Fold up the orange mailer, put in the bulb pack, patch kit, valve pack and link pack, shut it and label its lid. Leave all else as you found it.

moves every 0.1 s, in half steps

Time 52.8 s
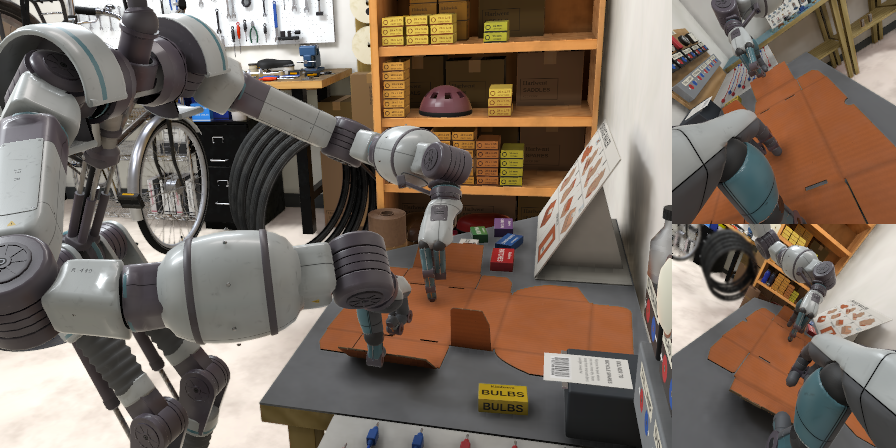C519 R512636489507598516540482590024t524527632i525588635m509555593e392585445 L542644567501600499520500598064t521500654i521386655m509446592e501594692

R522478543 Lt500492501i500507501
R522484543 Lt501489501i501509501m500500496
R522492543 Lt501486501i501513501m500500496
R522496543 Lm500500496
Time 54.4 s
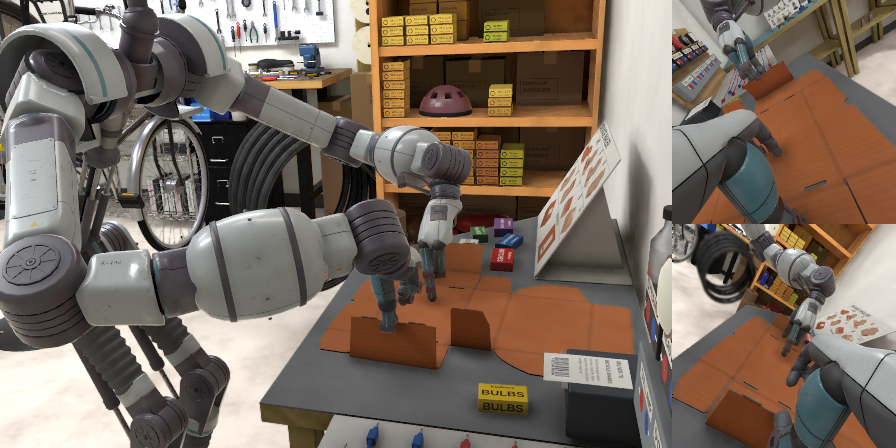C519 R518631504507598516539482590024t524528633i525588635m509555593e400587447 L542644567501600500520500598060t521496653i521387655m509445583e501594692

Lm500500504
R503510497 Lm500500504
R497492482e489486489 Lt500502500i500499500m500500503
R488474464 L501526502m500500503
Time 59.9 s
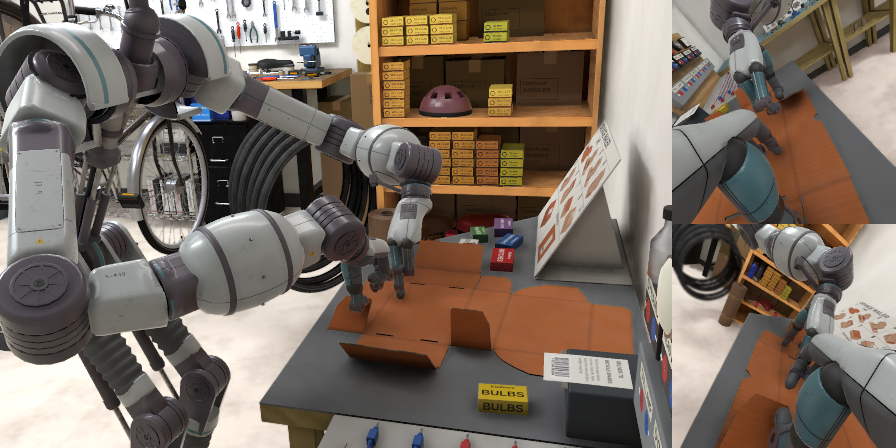C519 R507639540509598516551482584017t524532633i526583635m509555593e396595451 L527644573500600500520500598068t521502653i521382655m509446588e496594702

R476474456495496504500t500502500i500495500 L517468474500510500500t500508499i500492499m500500506
R466492464490490506500t500502500i500495500 L526476453500516500500t500507499i500494499
R462504470486486508500t500503500i501495500 L523506456502516499500
R462508470484486509500t500504500i501495500 L517526472t500502500
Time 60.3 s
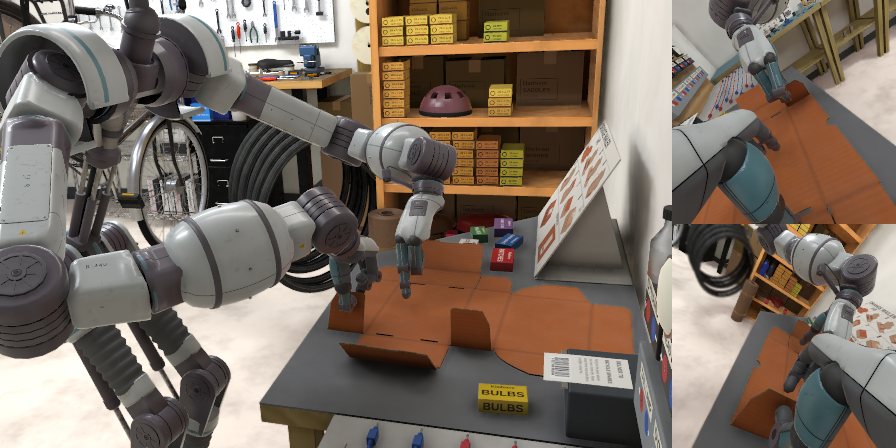C519 R500637532505599509546490588011t524534633i527576635m509555593e392589447 L532641565500600500530500596080t521510652i521374654m509446593e501594693

R461506473484488509500t500504500i501495500 L506534489504504499500
R462504474484488509500t500504500i500495500 L501532497506502498500
R475502482490492506500t500503500i500495500 L497528499506500498500
R490502491495496504500t499504500i500495500 L498532501507500497500
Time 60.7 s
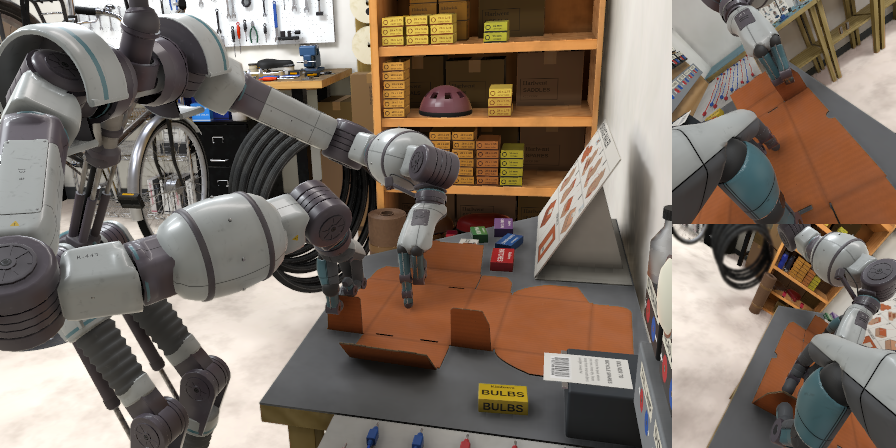C519 R494637527501600500540500592004t524539633i527570635m509555593e391586445 L532645565501600502530498595080t521511653i521374654m509446593e501595690

Rt500504500i501495500 L498534501
Rt500505500i501495500 Li501501500
Rt500505500 Li502501501
Rt500505500
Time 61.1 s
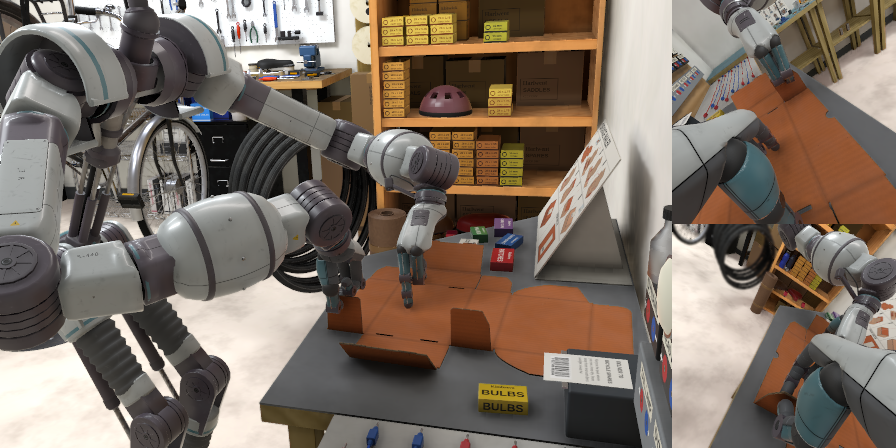C519 R494637527500600500540500592000t524543634i528565635m509555593e391586445 L532645565501600500531499595081t521511653i520374654m509446593e501596691

Rt500503498i500497498m500500499 Li502501501
Rt501509495i501492495m500500496
R515496494t502516491i503486490 Lt501498500i503501500
R528488489t502517490i503485489m500500496
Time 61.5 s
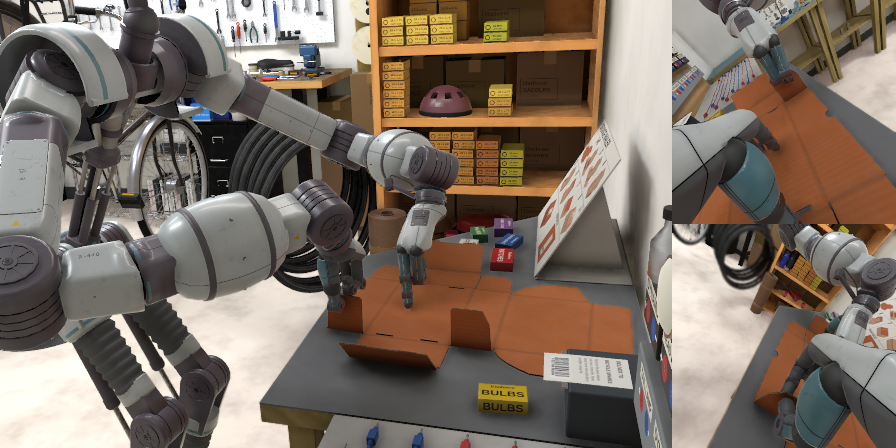C519 R495637527500600500540500592000t524546633i528564635m509555589e392586445 L532645565501600500531499595081t521511652i521373653m509446593e501596691

R536482483t503518490i504483489m500500496e526490500
R540484482t503517491m500500496 Lt500498501i503502501
R542486481m500500496
R544490480m500500496 Lt499498501i504505502
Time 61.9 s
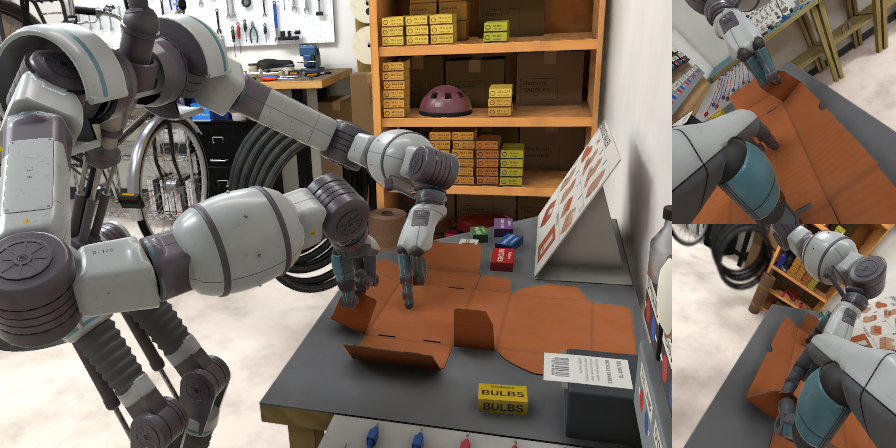C519 R501634524499600501540500592000t524546633i528564635m509555585e397585445 L532645564501600501530499595080t522510653i520372652m509446593e501596691

R544494480 Lt499498500i504506502
R546498481m500500496 Li505509503
R546504481 Li505511504
R546510480m500501497 Lt499499500i505513504
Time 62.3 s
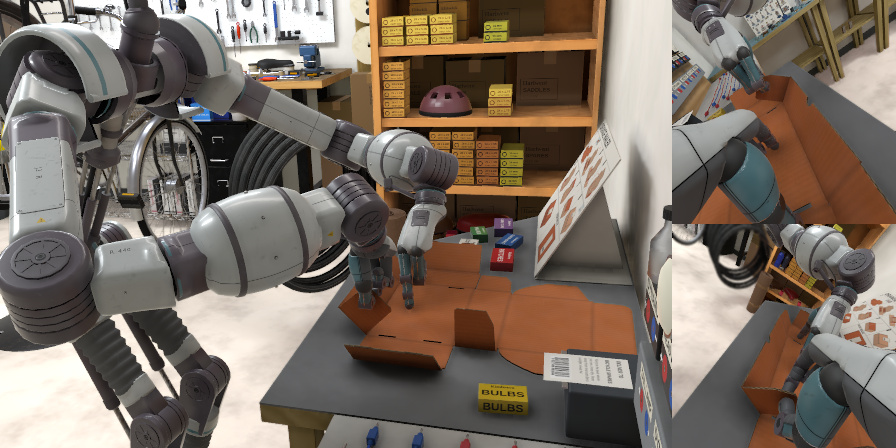C519 R508634522499600501540500592000t524546633i528564635m509555581e402586447 L532645564501600501529499596081t522510653i520372653m509446593e501596691

R542516481 Li506515504
R540522482 Lt499498500i506517505
R539526484 Lt499497500i506518505
R535530486 Lt499495501i506518505
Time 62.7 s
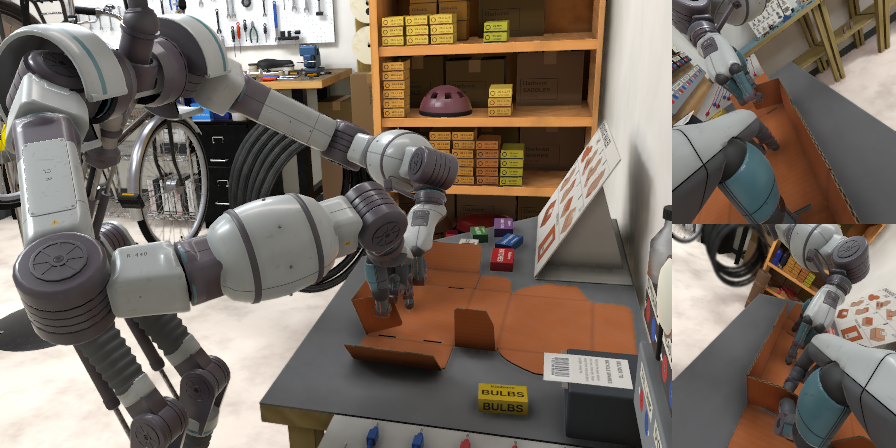C519 R515637519499600501540500592000t523546632i528564635m509556579e406587450 L532645564501600500529500596081t522511652i520373653m509446593e501596691

R525524488 Lt499493501
Li506518504
Li506518504
hold
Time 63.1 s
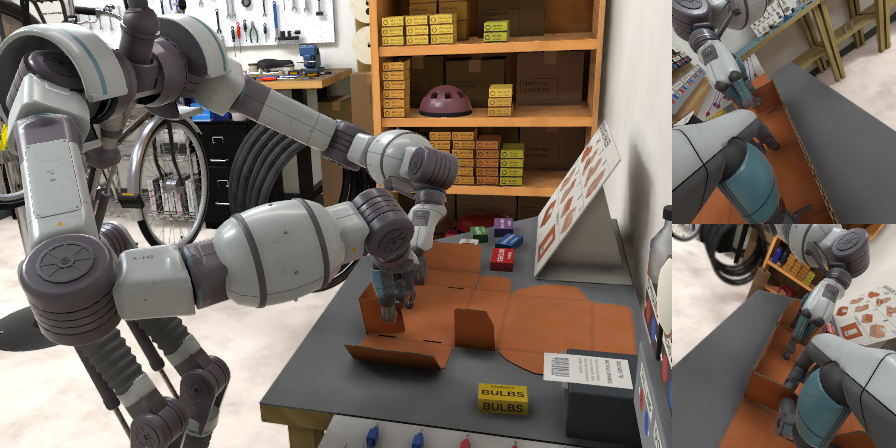C519 R517640518500600501540500592000t523546632i528564635m509556579e408588451 L532645564501600500529500596079t522510652i521374654m509446593e501596691

Li506518504
hold
L498532505
Li506518504
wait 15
R506504498t504516492
R499496498500498500500t502508497i502492495
R494490500t500499500i500499500
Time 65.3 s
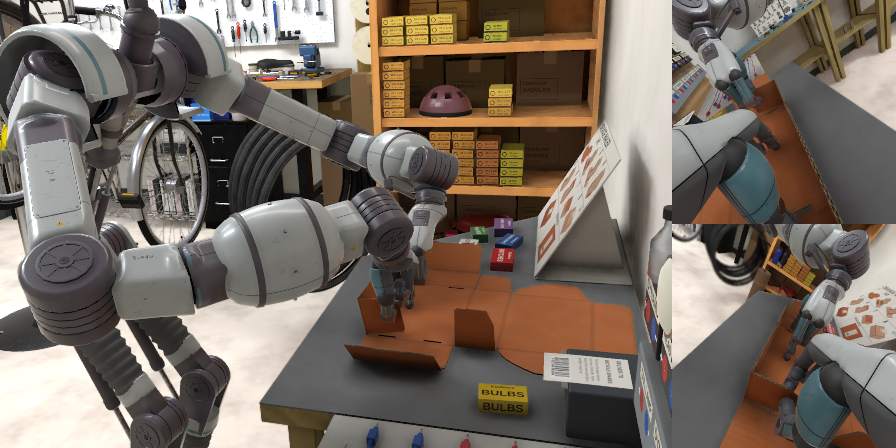C519 R517639518500600501539499592000t524546633i529564635m509556579e408588451 L533645564501600500529500596079t522510652i522374654m509446593e501596691

R489484500498498501500i500501500e494484490
R489476500498498501500t499499500 Lt498495501
R499448498504500505500t500499500i500501500
R509424496508506510500t500499500i500502500
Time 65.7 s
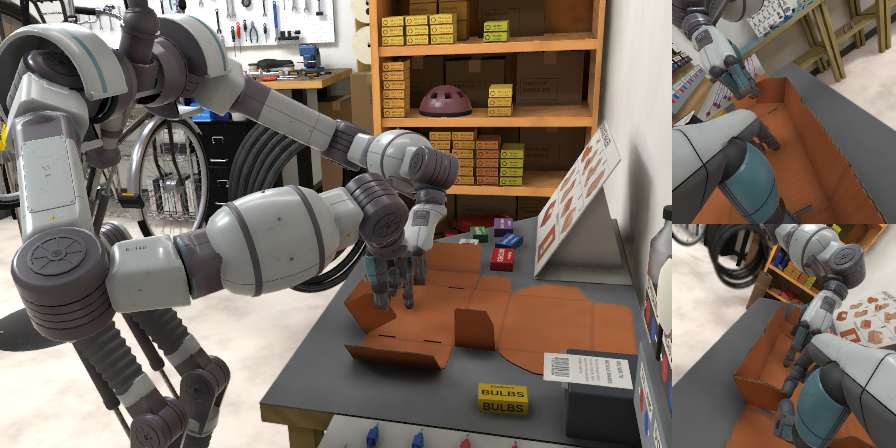C519 R515631518498600502539499592000t524544633i528565635m509556579e407585449 L533645563501600500529500596079t522510652i522374654m509446593e501596691

R520430496512510514500t500494500i499506500m500500501
R522458496516514519500t500492500i498512500m500499506
R524482495519514520500t500489501i498514500m500500507
R524488495518514519500t500489501i498513500m500500507
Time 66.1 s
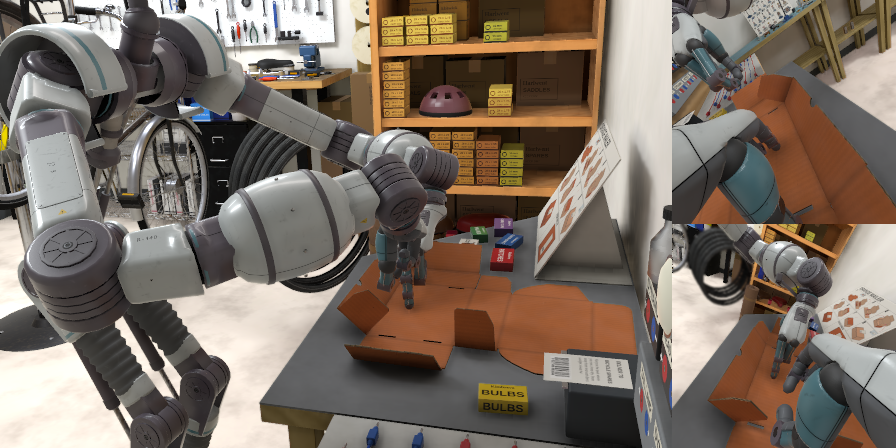C519 R518622518488599512547495588009t524536633i526576635m509555584e411583450 L533645563501600500529500596079t522510652i522374654m509446593e501596690

R524492495516514519500t501490500i499512500m500500507
R524494495517514521500t501492500i499508500m500499506
R527494493520516522500t500496500m500499505e522500511
R527496493520518524500t500499500
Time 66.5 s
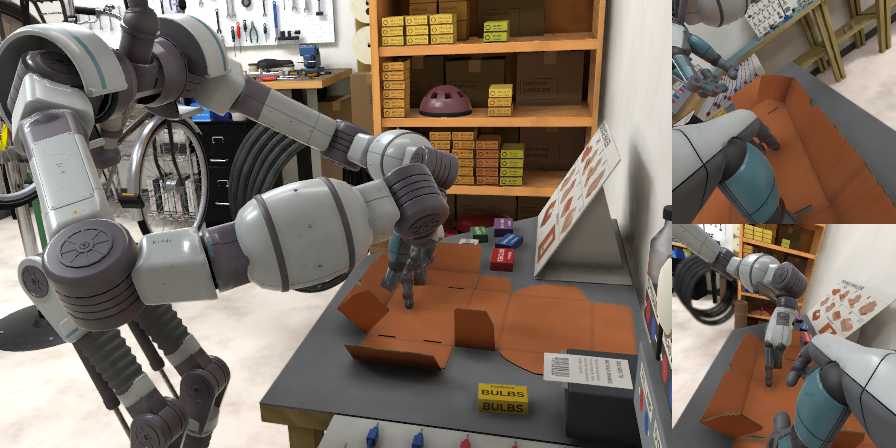C519 R522620517475593528558491581026t524526633i525588635m509554592e416584452 L533645563501600500529500596079t522510652i522374654m509446593e501596691

R529496491520518524500t500502500
R527498493522518523500
R529498493522518523500
R529498491522518523500
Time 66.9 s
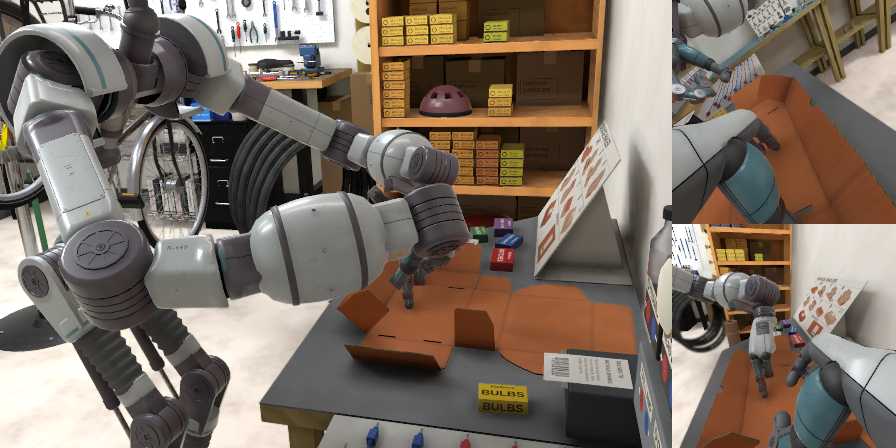C519 R527618517465582545569490571024t524527633i525588635m509554593e420585455 L533645563501600500529500596079t521510652i522374654m509446593e501596690

R527498493520518524500 Li505517504
R527498491521518526500
R527498493521518526500
R527498493522518523500
